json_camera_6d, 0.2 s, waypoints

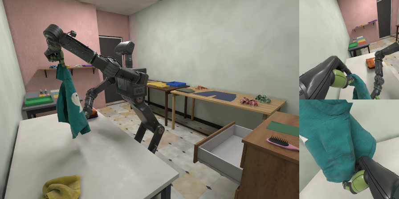R -463 205 1009, 62 54 -57, -74 18 -64, 17, tips 15 23 124, 16 68 126, 6 43 74, -10 41 66, -22 39 59. L -519 -206 861, 1 77 64, 80 38 -47, 0, tips 16 -38 125, 17 -50 125, 6 -45 63, -10 -43 56, -22 -42 51. Base. Camera 1370, -2 -96 -27
{"right": {"position": [-0.463, 0.205, 1.009], "rotation": [0.245, -0.820, -0.516, -0.745, 0.182, -0.642], "gripper": 0.017, "thumb": [0.015, 0.023, 0.124], "index": [0.016, 0.068, 0.126], "middle": [0.006, 0.043, 0.074], "ring": [-0.010, 0.041, 0.066], "little": [-0.022, 0.039, 0.059]}, "left": {"position": [-0.519, -0.206, 0.861], "rotation": [0.603, -0.517, 0.607, 0.798, 0.383, -0.466], "gripper": 0.000, "thumb": [0.016, -0.038, 0.125], "index": [0.017, -0.050, 0.125], "middle": [0.006, -0.045, 0.063], "ring": [-0.010, -0.043, 0.056], "little": [-0.022, -0.042, 0.051]}, "base": [0.000, 0.000, 0.000]}

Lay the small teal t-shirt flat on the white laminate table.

{"right": {"position": [-0.464, 0.205, 1.009], "rotation": [0.246, -0.820, -0.517, -0.746, 0.181, -0.641], "gripper": 0.011, "thumb": [0.015, 0.027, 0.124], "index": [0.016, 0.062, 0.126], "middle": [0.006, 0.044, 0.074], "ring": [-0.010, 0.040, 0.066], "little": [-0.021, 0.039, 0.060]}, "left": {"position": [-0.519, -0.206, 0.861], "rotation": [0.603, -0.517, 0.607, 0.797, 0.382, -0.467], "gripper": 0.000, "thumb": [0.020, -0.079, 0.103], "index": [0.025, -0.012, 0.100], "middle": [0.006, -0.045, 0.063], "ring": [-0.010, -0.042, 0.056], "little": [-0.021, -0.041, 0.051]}, "base": [0.000, 0.000, 0.000]}
